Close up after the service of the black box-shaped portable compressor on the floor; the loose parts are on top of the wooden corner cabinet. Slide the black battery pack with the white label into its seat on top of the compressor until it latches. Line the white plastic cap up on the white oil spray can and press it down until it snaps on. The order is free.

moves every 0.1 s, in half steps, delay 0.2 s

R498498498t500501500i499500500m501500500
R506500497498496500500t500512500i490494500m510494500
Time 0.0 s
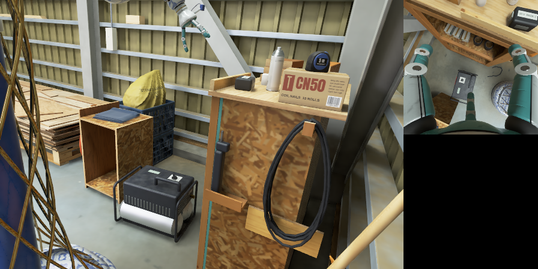C519 R497497590560580494452531418142t500418647i571541647m429541647e418454540

R521504492496492503500
R540510485495486505500t500510499i491495499m509495499
R559514478493482505500t500507499i491495499m509495499
R580518470489474508500t500506500i490495500m510495500
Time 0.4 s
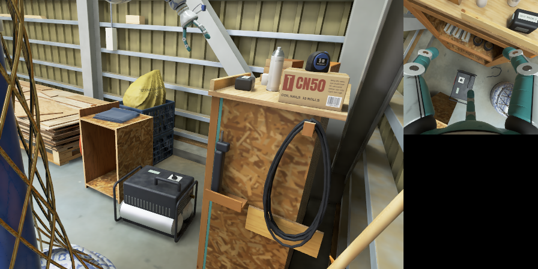C519 R499497589560580495454529416125t500429647i561535647m439535647e419454540

R599522464487468508500t500505500i490494500m510494500
R611526460488464510500t500506500i489494500m511494500
R619526459488462510500t500507500i496497500m504497500
R619524459487460508500t500508500i496497500m504497500
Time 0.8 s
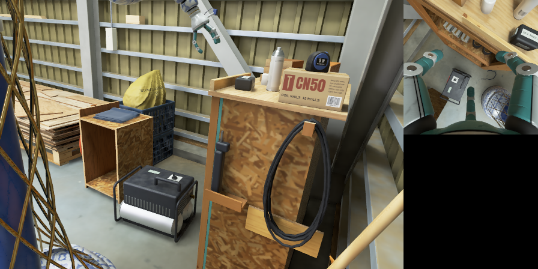C519 R511501585557582498464522409106t500436647i551530647m449530647e428454537

R619524459487460508500t500509500i497498500m503498500
R617524459489458508500t500500501i495497500m505497500
R619524461489458508500t500510500i481489497m519489497
R619524459491458508500t500502500i499500500m501500500
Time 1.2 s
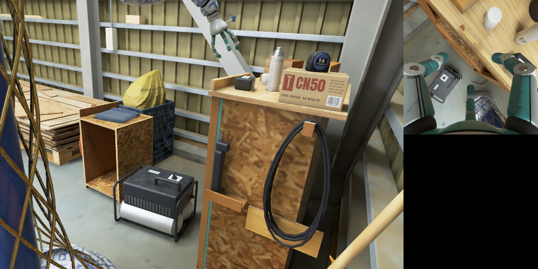C519 R534507578551586503487511401088t500447647i544525647m456525647e445455533

R620524457491458506500t500503499i504503500m496503500
R618524457493458505500t500499500
R619526459493458505500e635514446
R611522460495460505500e632512444
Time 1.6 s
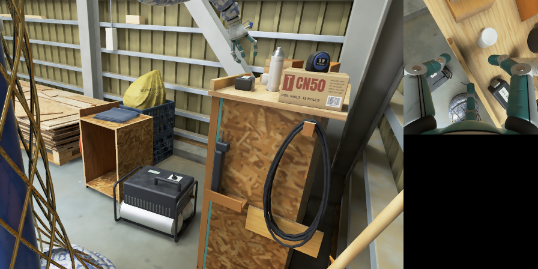C519 R555512572546589509512504401080t500450647i540524646m459524646e466455527

R598520467494464503500
R578514472496472503500
R557510478498478500500
R536506484500486500500
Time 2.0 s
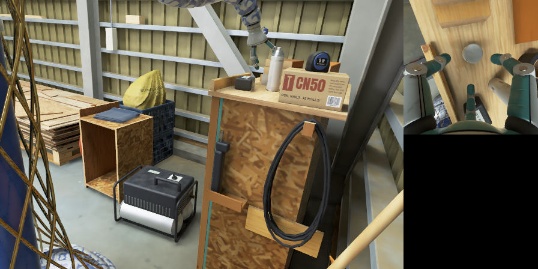C519 R574516566540590515534500406083t500450647i543525646m457525646e488456518

R519504491
R508498497502496500500
hold
hold
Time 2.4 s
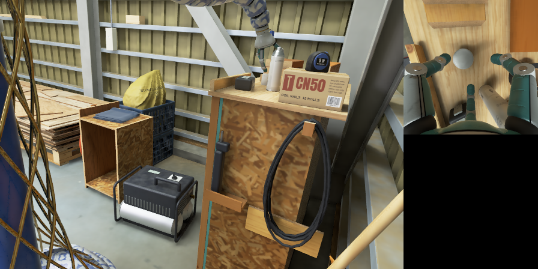C519 R581518564539591517541499409084t500450647i543525646m457525646e498455513

R498496498500500500500
hold
hold
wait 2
R496496499
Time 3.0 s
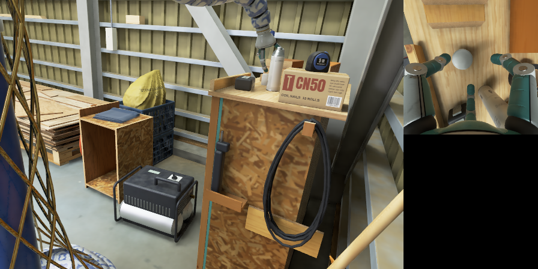C519 R581518563539591518542500409084t500450647i543525646m457525646e499455512

R494494499
hold
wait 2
Rt500490500i493496501m507496501
Rt500484500i488493501m512493501
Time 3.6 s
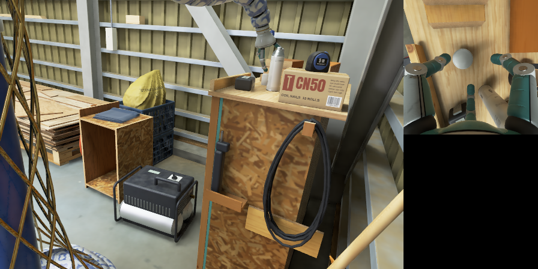C519 R581518563539591518542500409084t500450647i543525646m457525646e498455512

Rt500485499i489493500
Rt500491500
hold
Rt500499500
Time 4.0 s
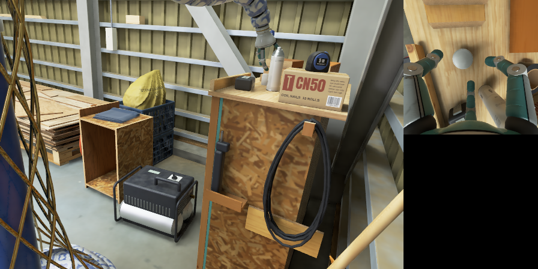C519 R581518563539591518542500409079t500436647i533520647m467520647e498455513

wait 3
R500506500
R504516499
R508532499
R512546500
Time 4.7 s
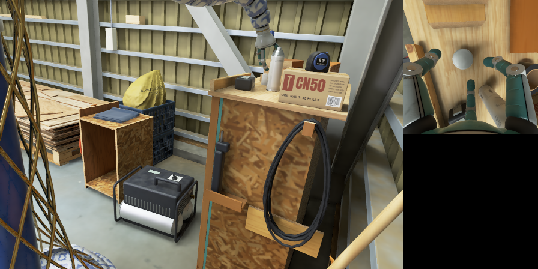C519 R581518564539591518542500409077t500433647i531518646m469518647e499455512

R508554501
R504554499
R498546498
R496534499
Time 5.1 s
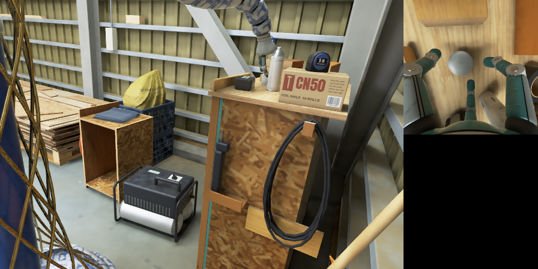C519 R583526564539591517542499409077t500433647i531518646m469518647e503457510

R496520501
hold
R496500499
hold
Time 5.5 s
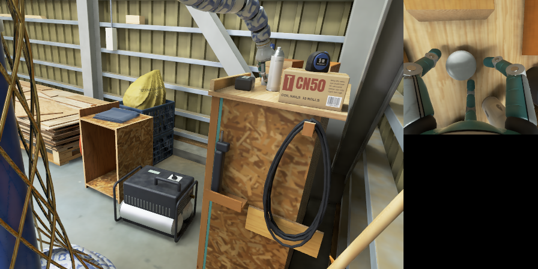C519 R583532564539591517542500409077t500433647i531518646m469518647e505460509

hold
hold
Rt500515500i492496502m509495501
Rm507495502
Ri492496502m507495502
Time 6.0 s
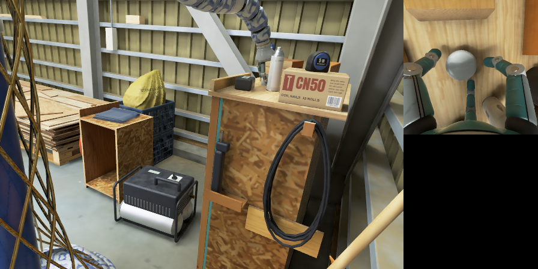C519 R583532564539591518542500409077t500433647i531518646m469518647e504460509

Ri491495501m509495501
Ri490494500m511494499
Ri489493498m512493498
Ri488492496m513493496
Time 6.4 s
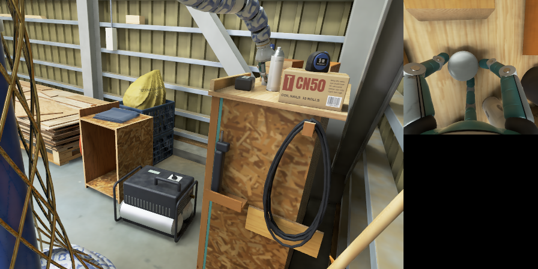C519 R583533564539591518542500409054t500447647i522513649m478513649e504460509

Rt500502500i487492495m513492495
Rt500506500i487491494m513491494
Rt500510500i487490494m513489493
Rt500515500i488490493m512488492
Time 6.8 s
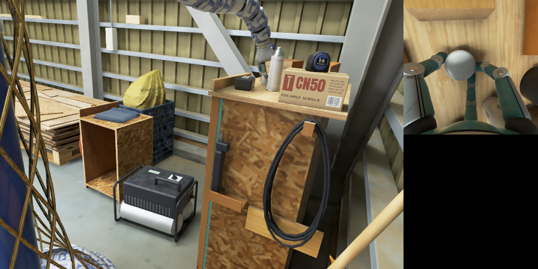C519 R583532564539591518542500409040t500444646i512508648m490508648e504460509

Rt500519499i487489492m513487491
Rt500523498i487487490m513486489
hold
R498492498
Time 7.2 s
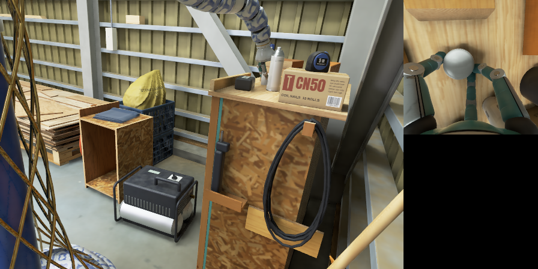C519 R583533564539591518542500409034t500443647i507506647m494505646e504460509

R498482498
R498462498t500507500i497496498m501497498
R496438501t500510500i496495496m502495497
R496414501t500514499i495493495m503493496
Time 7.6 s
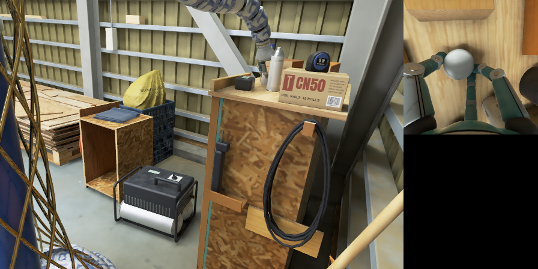C519 R583532563539591518542500409032t500444647i507505647m494505646e504460509

R498396498t500518499i494490493m505491495
R498382498t500521499i492487493m507489494
R498376500t500525498i491484492m509486493e499438518
R495376497e501436518
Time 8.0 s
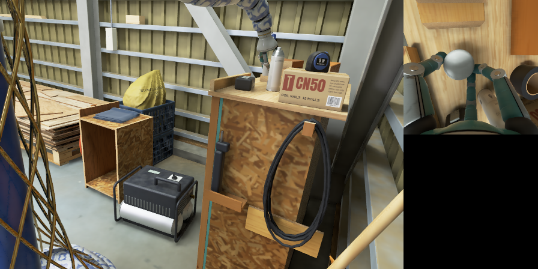C519 R583519563539590518542500409034t500444647i507506646m493506646e502454511

R497374492e503434516
R495386481t500504500i498497499m502497499e501448518
R495400468t500506499i497495498m503495497e495466519
R493424463t500510499i496492496m505493495e494476511
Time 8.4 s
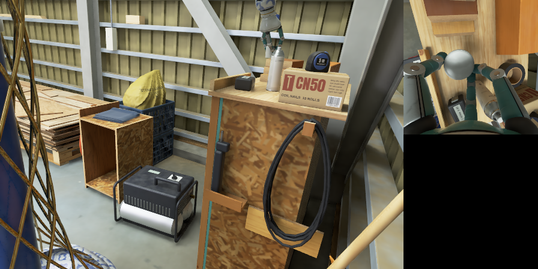C519 R583498563539590518542501409032t500445647i507505646m493505647e501444514

R494450467498500500500t500514499i494490495m506491494e499486506
R496474474t500519499i493487493m507489493
R498486486t500523498i492486492m509488492
R499492492
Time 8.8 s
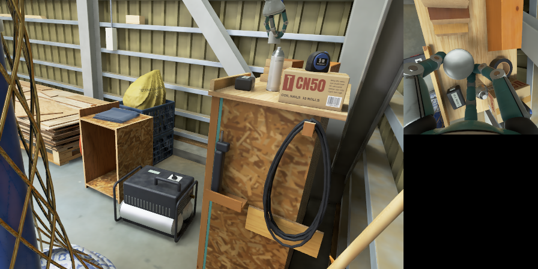C519 R583484557538590519542501409034t500443646i507505647m493505646e499439516

hold
hold
R496496499
hold
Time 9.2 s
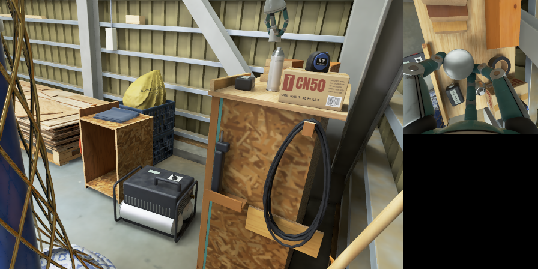C519 R583483555538591518542500409033t500444646i507505646m493505646e498439516

hold
R496498487
R495498470
R494500444500500502500
R492502420501500504500
R491504402501500506500
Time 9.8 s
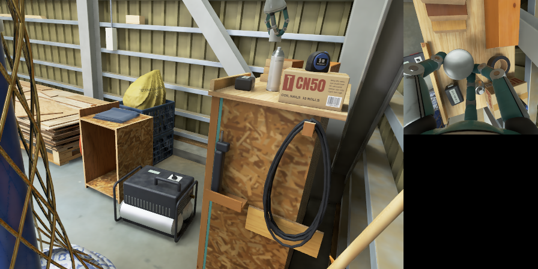C519 R583483554538591518542500409033t500444646i507505646m493505646e498439515

R491504392501500506500
R492510394499500506500
R493514402499502506500
R494528430
